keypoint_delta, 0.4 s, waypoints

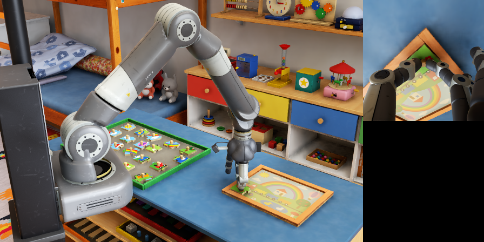R 194 802 1333, 0 100 0, -3 0 100, 6, tips 0 -16 176, 30 95 176, 0 14 178, -30 95 176. Base. Camera 845, -1 39 92, 100 2 0

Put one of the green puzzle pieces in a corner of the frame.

R500506500499499506500499494t500511495i500500500m500482492r500500500
